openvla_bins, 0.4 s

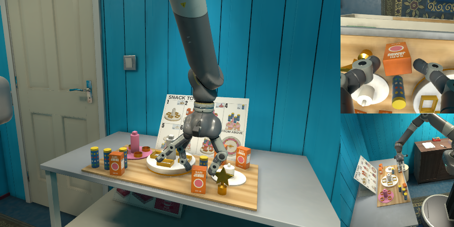R 92 165 687, -4 98 20, -93 -11 35, 53, tips 0 -40 176, 30 125 157, 0 37 178, -30 125 157. Camera 393, 1 -98 -19

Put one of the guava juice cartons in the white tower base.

128 134 129 127 128 128 63 128 133 127 128 126 130 128 120 126 128 126 130
